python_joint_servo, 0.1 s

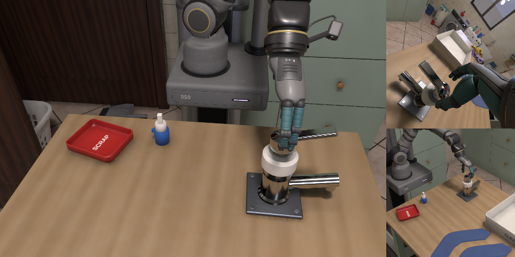R joints 104 -33 109 89 30 44 3, 544 184 164, 0 0 -100, 100 0 0, 62, tips 12 3 104, 18 77 106, 4 79 105. Torso joints 458. Camera 985 105 516, -76 -12 -63, -14 99 -3
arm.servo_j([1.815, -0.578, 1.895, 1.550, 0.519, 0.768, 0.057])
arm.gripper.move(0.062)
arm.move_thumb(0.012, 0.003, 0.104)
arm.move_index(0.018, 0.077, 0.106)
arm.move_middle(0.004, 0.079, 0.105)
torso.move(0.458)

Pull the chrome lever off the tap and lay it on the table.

arm.servo_j([1.817, -0.591, 1.919, 1.598, 0.540, 0.710, 0.045])
arm.gripper.move(0.041)
arm.move_thumb(0.012, 0.016, 0.104)
arm.move_index(0.018, 0.067, 0.105)
arm.move_middle(0.004, 0.066, 0.105)
